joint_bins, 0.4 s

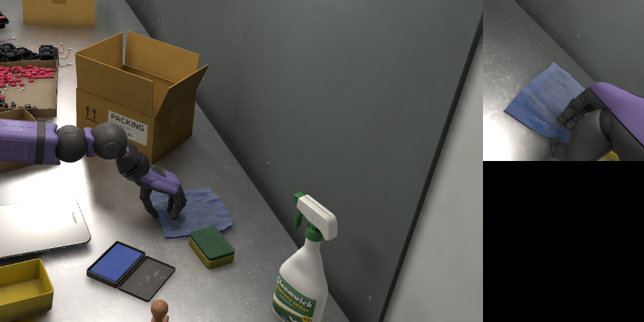R joints 10 14 79 -2 -52 -6, 573 -76 16, 5 -7 -100, 100 -4 5, 21, tips 16 32 121, 21 67 123, 4 69 123, -12 66 120, -28 68 108. Torso joints 297. Camera 162 -1184 908, 40 75 -53, 91 -40 13

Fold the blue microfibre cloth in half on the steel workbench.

128 128 128 128 128 128 12 128 130 128 128 126 128 128 126 128 128 125 128 128 125 128 128
